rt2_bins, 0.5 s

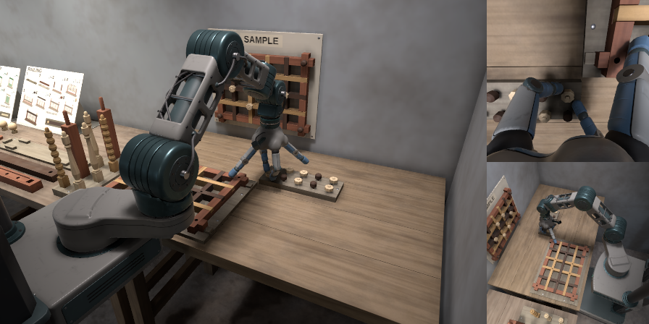R 592 -122 840, 0 0 -100, 63 78 0, 31, tips 0 -25 157, 124 0 138, 0 25 157, -124 0 138. Base. Camera -240 -612 1410, 71 51 -48, 56 -82 -3

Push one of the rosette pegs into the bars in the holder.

0 128 128 128 128 128 128 241 128 139 124 127 128 129 128 113 122 129 128 129 128 128 128
